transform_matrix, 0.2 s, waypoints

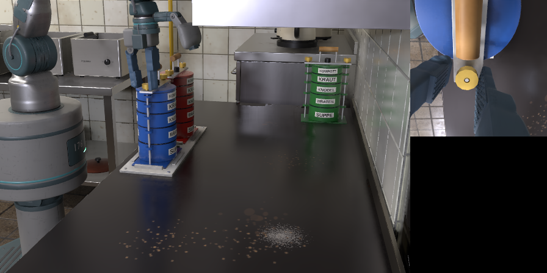R 472 -222 238, 6 -3 -100, 94 -33 6, 33. Base. Camera 770 -1426 505, -12 94 -32, 99 13 0
matrix: 0.335 0.940 0.059 0.472 0.942 -0.334 -0.026 -0.222 -0.005 0.065 -0.998 0.238; gripper: 0.033
base: 0.000 0.000 0.000

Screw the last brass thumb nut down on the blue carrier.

matrix: -0.198 0.978 0.071 0.473 0.980 0.197 0.012 -0.214 -0.002 0.072 -0.997 0.238
